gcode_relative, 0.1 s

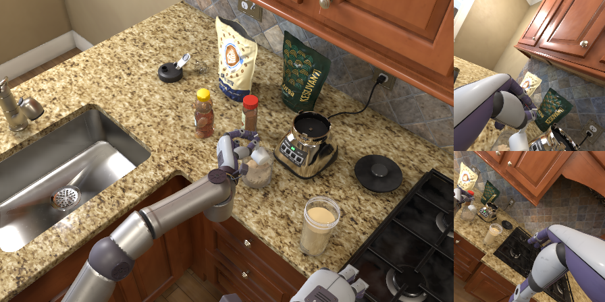R 334 -282 453, 17 -9 -98, 95 -25 19, 106, tips 16 -12 136, 28 115 137, 6 116 138, -18 116 134. L 818 41 227, 89 -37 -26, -43 -87 -23, 0, tips 17 -45 136, 23 -59 138, 6 -58 138, -11 -28 71. Camera 12 -277 1176, 58 29 -76, 45 -89 1

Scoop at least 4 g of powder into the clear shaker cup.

T2 G91 G1 X2.0 Y0.5 Z-1.3 A0.8 B-0.6 C-0.5 S0.0
